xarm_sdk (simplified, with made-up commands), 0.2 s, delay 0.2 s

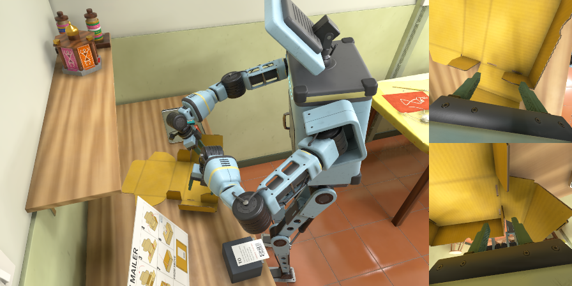R 454 -27 90, -51 -6 -86, 11 -99 0, 47. L 431 199 90, 22 -1 -98, -98 -1 -22, 83. Base. Camera 297 1010 1095, 7 -74 -67, -100 -9 0
right.set_servo_cartesian([454.4, -27.4, 89.9, -180.0, 30.6, 6.5])
right.set_gripper_position(367)
left.set_servo_cartesian([430.9, 199.4, 90.3, -167.2, -0.5, -89.4])
left.set_gripper_position(643)
base.move(0.0, 0.0, 0.0)

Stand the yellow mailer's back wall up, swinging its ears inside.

right.set_servo_cartesian([531.1, -39.7, 102.0, -175.0, 13.0, 2.7])
right.set_gripper_position(372)
left.set_servo_cartesian([430.5, 200.4, 79.9, -166.1, -0.5, -89.1])
left.set_gripper_position(648)
